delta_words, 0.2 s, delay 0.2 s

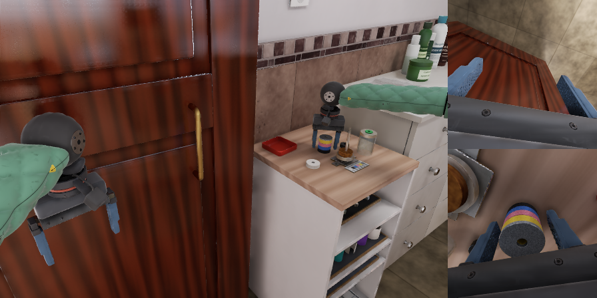R 387 571 1098, -1 100 0, -98 0 20, 69. L -266 425 440, 0 100 0, -76 0 -65, 110. Base. Camera 596, -1 47 88, 100 1 0

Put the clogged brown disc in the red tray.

R right 1 up 82 near 1 tipaway 0 L right 0 tipaway 0 B500500500
